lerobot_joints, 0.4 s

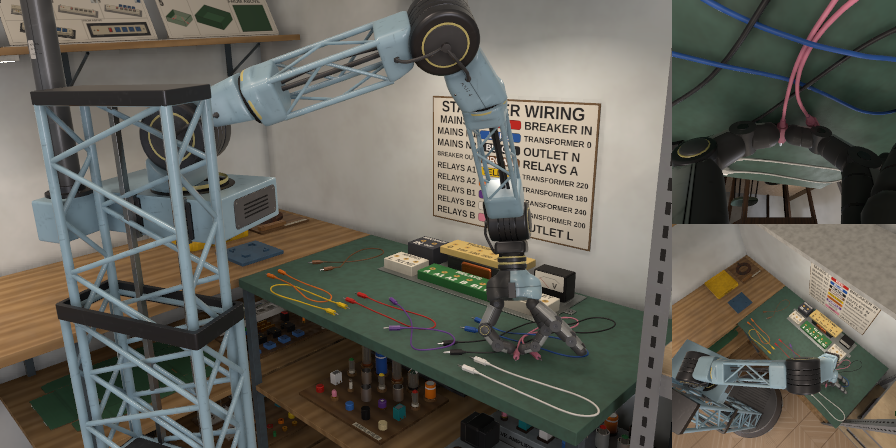R joints 75 67 25 99 106 -45 -95, 352 -575 848, -29 -16 -94, 16 -98 11, 4, tips 0 -17 158, 30 123 158, 0 11 160, -30 123 158. Torso joints 706. Camera -857 -792 1505, 85 45 -29, 45 -89 -5
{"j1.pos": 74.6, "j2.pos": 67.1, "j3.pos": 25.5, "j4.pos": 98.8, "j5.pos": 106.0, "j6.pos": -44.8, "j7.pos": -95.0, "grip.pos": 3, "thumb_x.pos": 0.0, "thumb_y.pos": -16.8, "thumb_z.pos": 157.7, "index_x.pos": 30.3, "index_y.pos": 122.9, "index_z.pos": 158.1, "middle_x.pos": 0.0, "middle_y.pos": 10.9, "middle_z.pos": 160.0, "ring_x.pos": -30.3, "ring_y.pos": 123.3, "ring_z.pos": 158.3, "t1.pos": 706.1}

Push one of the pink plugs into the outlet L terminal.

{"j1.pos": 75.1, "j2.pos": 65.3, "j3.pos": 26.3, "j4.pos": 99.9, "j5.pos": 107.0, "j6.pos": -45.5, "j7.pos": -95.9, "grip.pos": 0, "thumb_x.pos": 0.0, "thumb_y.pos": -11.7, "thumb_z.pos": 155.7, "index_x.pos": 30.3, "index_y.pos": 114.0, "index_z.pos": 165.1, "middle_x.pos": 0.0, "middle_y.pos": 3.9, "middle_z.pos": 156.0, "ring_x.pos": -30.3, "ring_y.pos": 113.3, "ring_z.pos": 165.7, "t1.pos": 706.2}
